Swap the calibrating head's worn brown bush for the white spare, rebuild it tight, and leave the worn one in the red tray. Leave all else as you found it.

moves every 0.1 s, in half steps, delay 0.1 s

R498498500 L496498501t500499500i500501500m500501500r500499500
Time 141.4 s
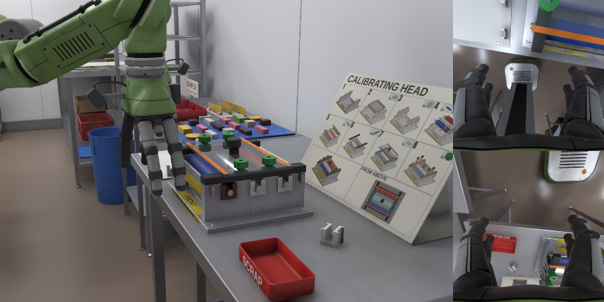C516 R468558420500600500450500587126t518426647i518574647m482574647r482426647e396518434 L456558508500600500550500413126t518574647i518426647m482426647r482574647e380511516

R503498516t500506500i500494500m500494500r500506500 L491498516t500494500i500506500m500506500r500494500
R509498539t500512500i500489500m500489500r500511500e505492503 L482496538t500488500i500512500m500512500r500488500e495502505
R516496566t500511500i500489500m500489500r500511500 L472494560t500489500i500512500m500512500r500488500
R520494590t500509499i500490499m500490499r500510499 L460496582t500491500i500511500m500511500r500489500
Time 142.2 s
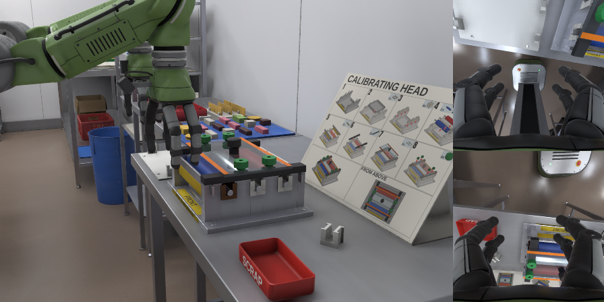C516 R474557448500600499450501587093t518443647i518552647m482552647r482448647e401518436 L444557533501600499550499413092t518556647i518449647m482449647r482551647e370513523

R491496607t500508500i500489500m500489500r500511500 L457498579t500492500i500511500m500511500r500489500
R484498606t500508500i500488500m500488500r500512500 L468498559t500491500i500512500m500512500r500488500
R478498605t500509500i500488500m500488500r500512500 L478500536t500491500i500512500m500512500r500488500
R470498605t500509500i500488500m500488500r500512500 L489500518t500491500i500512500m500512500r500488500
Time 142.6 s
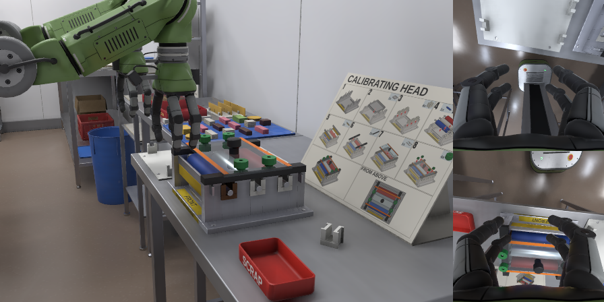C516 R472557472500600499450501587069t518453647i518538647m482538647r482462647e405519441 L436557548500600499550499413068t518546647i518462647m482462647r482538647e364512527

R467498603t500509500i500488500m500488500r500512500 L495498507t500492500i500512500m500512500r500488500
R467498601t500511500i500488500m500488500r500512500 L496498501t500489500i500513500m500513500r500487500
R469496587t500512500i500489500m500489500r500511500 Lt500488500i500511500m500511500r500489500
R475496563t500512500i500494500m500494500r500506500 Lt500488500i500506500m500506500r500494500
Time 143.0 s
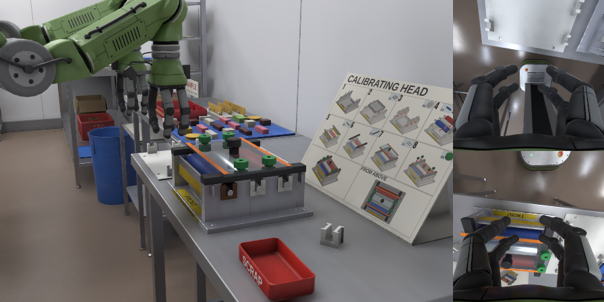C516 R465557495500600499450501587042t518466647i518524647m482524647r482476647e408520449 L435557550500600500550500413042t518534647i518476647m482476647r482524647e363512528

R485498539t500512500i500496500m500496500r500504500 Lt500487500i500503500m500503500r500497500
R491498518t500505499i500492498m500492498r500508498 Lt500494498i500509497m500509497r500491497
R497498507t500515495i500475490m500475490r500525490 Lt500485494i500524490m500524490r500476490
Rt500504500i500501500m500501500r500499500 Lt500499500i500501500m500501500r500499500
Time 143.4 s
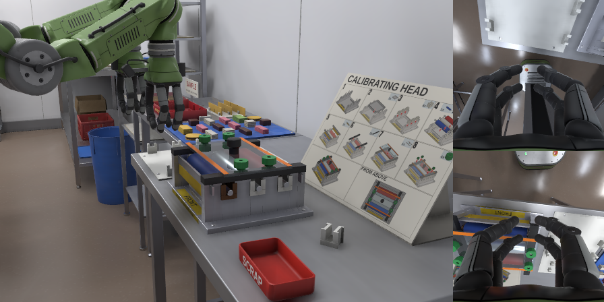C516 R462557502500600500450500587022t518478646i518516646m482516646r482484646e409520453 L435557550500600500550500413020t518521646i518485646m482485646r482515646e363512528

Rt500509498i500493497m500493497r500507497 Lt500492499i500506498m500506498r500494498
R498498498t500496503i500513505m500512504r500488504 Lt500504503i500487505m500488504r500512504
hold
Rt500496502i500509503
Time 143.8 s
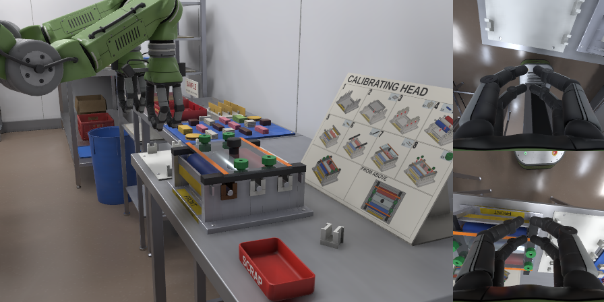C516 R462557503500600500450500587012t518484646i518512645m482512645r482488645e409520453 L435557550500600500550500413012t518516646i518488645m482488645r482512645e363512528

Li500496501
R495498497m500501500r500499500 L496498499
hold
R498498498 L498498498
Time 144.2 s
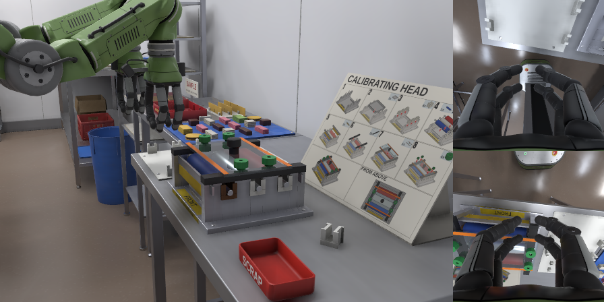C516 R462557502500600500450500587021t518482647i518518647m482518647r482482647e409520453 L434557550500600500550500413020t518519647i518482647m482482646r482518646e363512527

hold
hold
B501499499
B506493496
B514482491
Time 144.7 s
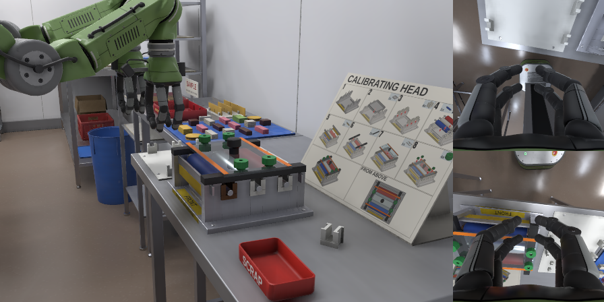C516 R462556502500600500450500587021t518482647i518519647m482518646r482482646e409520453 L435557550500600500550500413021t518519647i518482647m482482647r482518646e363512527

B523471485
B530463480
B534457477
B535455476
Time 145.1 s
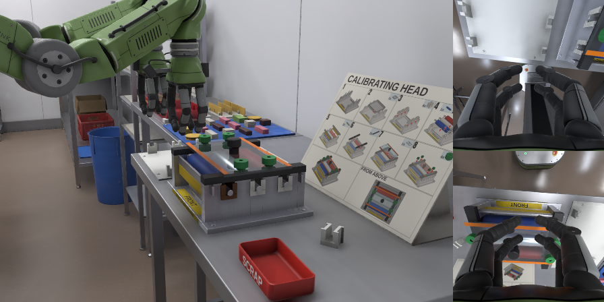C516 R480556490500600500455500589021t518482647i518519647m482518646r482482646e422520445 L454556539500600500545500411021t518519647i518482647m482481647r482518646e379512521

B534457477
B529464480
B522473485
B513483491
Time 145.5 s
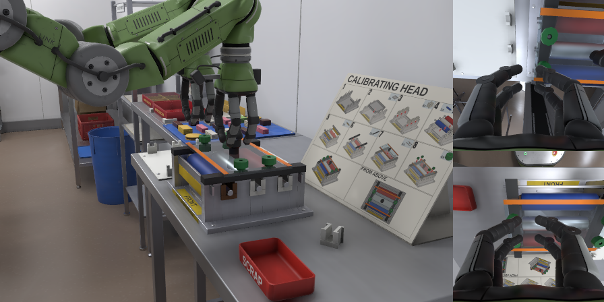C516 R504557471499600501461499592021t518482647i518519647m482518646r482482646e442520431 L482557522499600500539501408021t518519647i518482647m482481647r482518647e404512510

hold
hold
hold
hold
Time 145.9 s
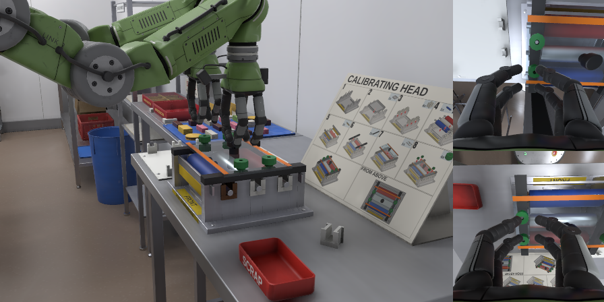C516 R505556469500600500461500592021t518482647i518519647m482518646r482482646e446520427 L483557520500600500539500408021t518519647i518482647m482481647r482518647e409512507

hold
hold
hold
hold
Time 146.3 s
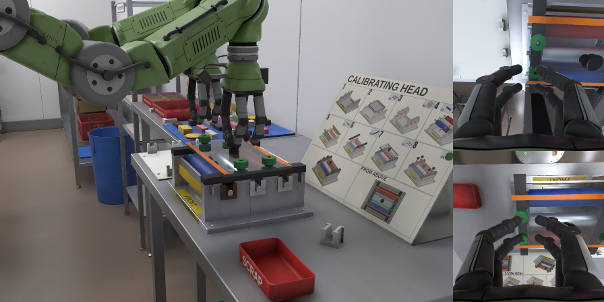C516 R506557470500600500461500592021t518482647i518519647m482518646r482482646e446520427 L484557520500600500539500408021t518519647i518482647m482481647r482518647e410512507

hold
hold
R495504495500542500500e498500498 L496512491500526500500
R498512488500584500500e495498493 L500526480500554500500
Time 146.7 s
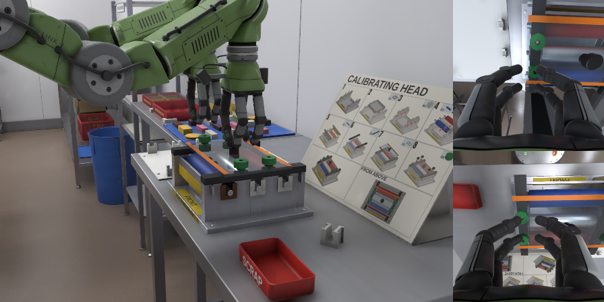C516 R505557469500600500465500594021t518482647i518519647m482518646r482482646e446520427 L484557520500600500536500407021t518519647i518482647m482481647r482518647e410512507

R500514486500598500500 L500534478500562500500
R498514486500600500500 L499536482500562500500
R496514489500600500500 L498534490500562498500
R496514491500600498500 L498528498500558498500
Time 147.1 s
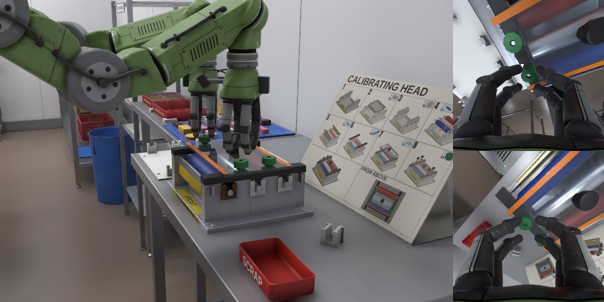C516 R505560467500600500538500592021t518482647i518519647m482518646r482482646e445523426 L484565516499600500490500401021t518519647i518482647m482481647r482518647e409513506

R497516492500600498500 L496516501500536498500
R497516494500600500500
R497516496500600500500
R497516496500596500500t500504500i500497500m500498500r500502500 Lt500497500i500503500m500503500r500497500
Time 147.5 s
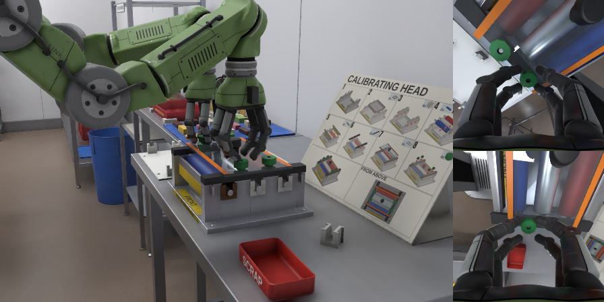C516 R505564465500600500592500540021t518482647i518519647m482518646r482482646e445529425 L484568516501600500468500405021t518519647i518482647m482481647r482518647e408514506

R498514498500580500500t500506500i500494500m500495500r500505500 Lt500495500i500505500m500505500r500495500
R498510498500564500500t500506500 Lt500495500i500505500
R498508498500552500500t500504500i500494500m500495500r500505500 Lt500495500i500505500m500505500r500495500
R498506500500542500500t500502499i500498499m500499500r500501500 Lt500498499i500503499m500503499r500497499
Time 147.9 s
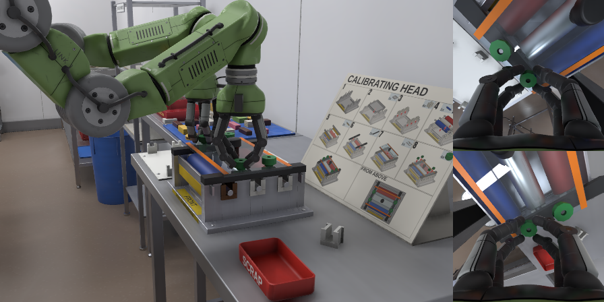C516 R505567465500600500599500484010t518488647i518514647m482514646r482486646e445532425 L484568516501600500468500405011t518514647i518486647m482486647r482514647e408514506

R498504500500524498500t500506498i500493497m500494498r500506498 Lt500495498i500508497m500508497r500492497
Rt500510496i500488495m500488495r500512495 Lt500499500i500502500m500501500r500499500
R498498498500500500500t500505498i500493497m500493497r500507497 Lt500496499i500507498m500505499r500495499
Rt500504499i500492498m500494498r500506498 Lt500493498i500511496m500509497r500491497
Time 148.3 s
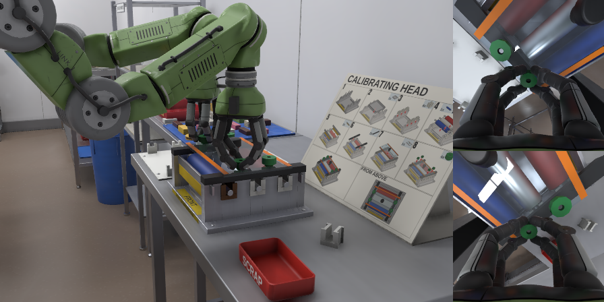C516 R505568465500600500595500469000t519493645i518509645m482509645r482491645e445533425 L484568516501600500469500405006t518511646i518489646m482490646r482511646e408514506

R498498498t500503499m500494498r500506498 Li500511495m500509496r500490496
Lt500495498m500507497r500492497
Rt500502499i500494498m500496499r500504499 Lt500498499i500507497m500505498r500495498
Rt500501499i500496498m500498499r500502499 Lt500499499i500505498m500503499r500496498
Ri500497499m500498500r500502500 Li500504498m500502499r500497498
Rt499501500 Lt500499499m500501499
Rt499500500i500497499m500499500r500501500 L497498496i500505498m500503499
Ri500498499 Lt500497499i500508497m500506498r500493498
Rm500500499 Lt500496498i500510496m500508497r500492497
Rt500499500i500499500r500500499 Lt500495498i500512495m500509496r500491496
Rm500501500r500499500 Lt499494497i500513494m500510495r500490495
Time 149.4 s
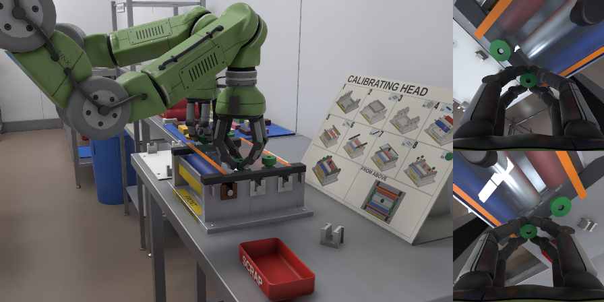C516 R505568465500600499595500469002t518492646i518509646m482509646r482491646e445533425 L484568516501600500469500405001t519508645i518491646m482492645r482508645e407514506

R497498496502474500500m500499500r500501500 L498496498500476502500i500513494m500511495r500489495
R497500496502430500500t500502499i500496498m500497499r500503499 L498496498498430502500r500490496
R497500496500398500500i500495498m500496499r500504499 L498496498500398500500
R498500498500388500500t500503499i500494498r500505498 L498496498500388500500
